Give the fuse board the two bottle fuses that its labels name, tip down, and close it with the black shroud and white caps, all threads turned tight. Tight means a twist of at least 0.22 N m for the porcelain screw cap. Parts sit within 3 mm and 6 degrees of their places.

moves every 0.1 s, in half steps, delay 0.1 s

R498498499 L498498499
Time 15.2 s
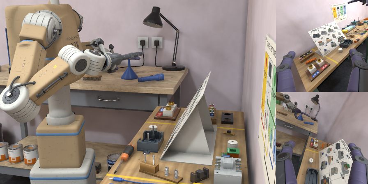C514 R484549568538514591587461470126t500426646i500574647e412565487 L485575702561508421422524442126t500575646i500426647e392561733

B501500496
B503501485
B505503471
B508504457
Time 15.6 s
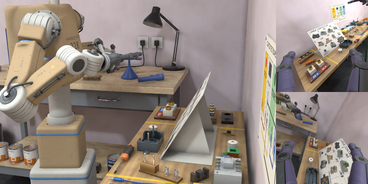C514 R484549566541514590586461467126t500426646i500574647e410565488 L488575700559508420421524444126t500575646i500426647e394561733

B511504445
B513505436
B514506429
B514506425
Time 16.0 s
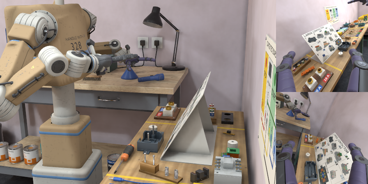C514 R479550555558514580578461451126t500426646i500574647e391565492 L510575686542508410411524461126t500575646i500426647e426561736

B514506425
B514505429
B513505435
B511505444
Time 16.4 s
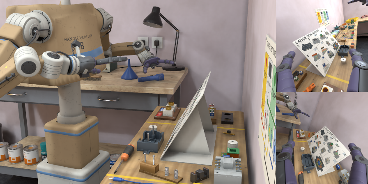C514 R473549545572514568567461437126t500426646i500574647e376565499 L527575668524508403405524478126t500575646i500426647e451561734

B508504455
B506502469
B503501483
hold
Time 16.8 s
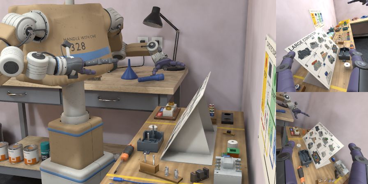C514 R468549539579514559559461430126t500426646i500574647e365565507 L536575655513508401403524490126t500575646i500426647e471561729

hold
hold
hold
L502500501t500499500i500501500
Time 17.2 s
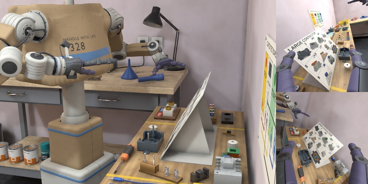C514 R467549539580514559559461429126t500426646i500574647e364565507 L536575655512508401403524490126t500575646i500426647e472561728

L513508506506494502500t500488500i500512500
L527518514511486505500i500512500
L546532522518478509500t500489500i500511500
L562544529523472513500t500493500i500511500
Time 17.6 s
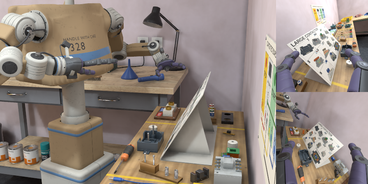C514 R467550539580514559559461430126t500426646i500574647e364565507 L543580657521516403404521483107t500562646i500438647e473561728

L570550531525468516500t500494500i500511500
L574550532526466518500t500495500i500511500
L573548534525464520500t500494500i500511500
L575548537525462522500t500493500i500511500
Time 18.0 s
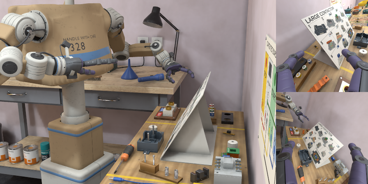C514 R468550539580514559559461430126t500426646i500574647e364565507 L559591664539536415408513464087t500555646i500451647e477561728

L576546539523462521500t500492500i500511500
L576544541522462523500t500492500i500512500
L576544541522462525500t500492500i500512500
L576544541521460527500t500492500i500512500
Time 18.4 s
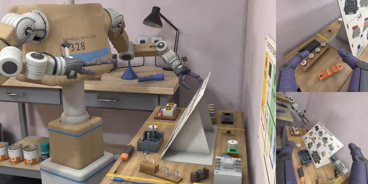C514 R468550539580514559559461430126t500426646i500574647e364565507 L574601672550553432417507444066t500546647i500463647e483561726

L571546535517460526500t500493500i500505500
L564550529517462526500t500489500i500504500
L545544515513470520500t500488500
L530534505511478514500t500496499i500508498
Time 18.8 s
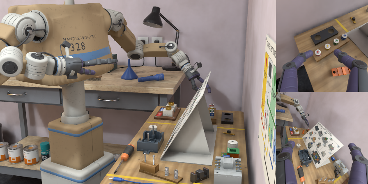C514 R468550539580514559559461430126t500426646i500574647e364565507 L588612680554570454435500424047t500534647i500471647e496560723

L513516500507488506500t500488496i500521493
Lt500497500i500499500
L496498499i500493502
Li500489503
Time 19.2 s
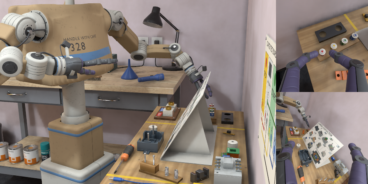C514 R468549539580514559559461430126t500426646i500574647e364565507 L591616681554574460441500420032t500526646i500478646e500560719

hold
hold
L496494499
hold
hold
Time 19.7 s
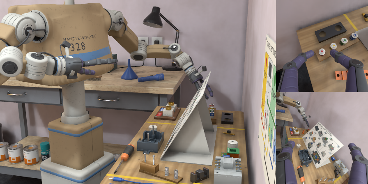C514 R468550539580514559559461430126t500426646i500574647e364565507 L591616680554574460441500420038t500527646i500473647e500560719

L498496499
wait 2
L502516499t500497499i500504499
L506534495t500492498i500511498
L509540492t500496499i500504499
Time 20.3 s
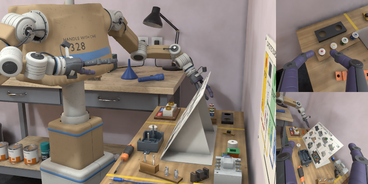C514 R468550539580514559559461430126t500426646i500574647e364565507 L592620680554574460440500420031t500524645i500477646e501562718

L509534492t500502501i500498501
L509528492500500500500t500504501
L506520493
L501508498
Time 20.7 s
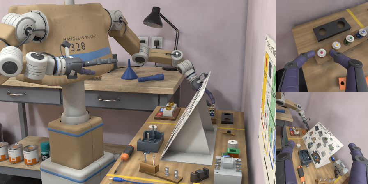C514 R468550539580514559559461430126t500426646i500574647e364565507 L594626679554574460440500420033t500525646i500476647e503563714

L498500499
hold
hold
Lt500488500i500512500
hold
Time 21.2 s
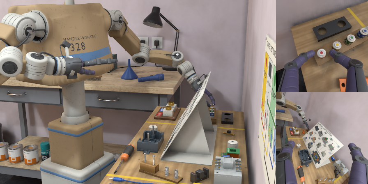C514 R468550539580514559559461430126t500426646i500574647e364565507 L594627678554574460440500420034t500526646i500475647e503564713

Lt500492500i500508500
Lt500497498i500506497
Lt500494496i500513494
Lt500490495i500517492
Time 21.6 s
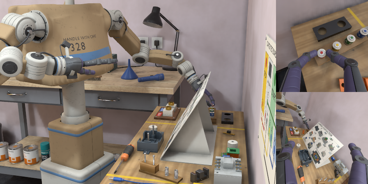C514 R468550539580514559559461430126t500426646i500574647e364565507 L594627678554574460440500420018t500517646i500483647e503564713

L498488499i500515494
L498474499
L498464501
L498458501
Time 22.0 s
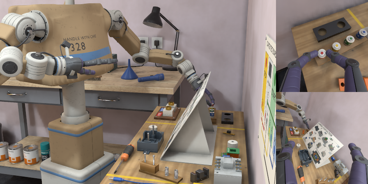C514 R468550539580514559559461430126t500426646i500574647e364565507 L594625678554574460440500420017t500517645i500484646e503563714

L488460499
L472462496500502500500
L448466491
L425468486498504499500
